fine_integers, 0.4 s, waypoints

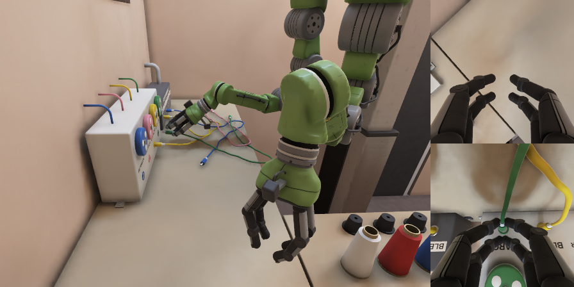R 605 -89 66, 80 0 -60, 1 100 0, 3, tips 19 -9 146, 18 10 146, -18 5 147, -18 -5 147. L 381 543 137, 16 20 -97, 73 -68 -1, 24, tips 18 20 146, 18 -20 147, -18 -20 147, -18 20 146. Base. Camera 505 818 474, -8 -88 -47, -100 8 2
60527,-8921,6568,79,22132,-1,328,1854,-929,14621,1842,998,14628,-1842,512,14689,-1842,-540,14664,38051,54346,13714,-27550,-12028,-3496,2379,1842,2012,14645,1842,-1967,14672,-1842,-1968,14673,-1842,1974,14649,0,0,0

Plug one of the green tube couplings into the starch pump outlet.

61639,-8683,6286,-66,22624,67,0,1854,61,14185,1842,-525,13911,-1842,-1136,13863,-1842,1098,13843,38069,54365,13697,-27548,-12026,-3493,2406,1842,2007,14678,1842,-1998,14681,-1842,-2000,14682,-1842,2029,14674,0,-11,2
